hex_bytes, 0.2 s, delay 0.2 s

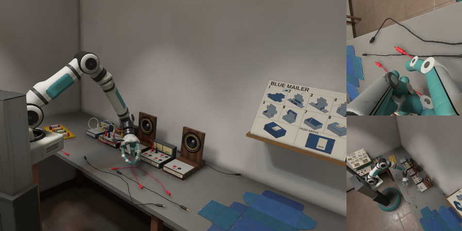R -155 683 1279, 27 72 -64, 31 56 77, 27, tips 0 24 109, 15 -5 147, -16 -18 82, -10 13 147, -16 -5 147. Base. Camera 787, 3 30 95, 100 -9 0

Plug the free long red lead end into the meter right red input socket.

81A8688A186C7787C6D1E800800800800800800800800800800800800800800800800800800
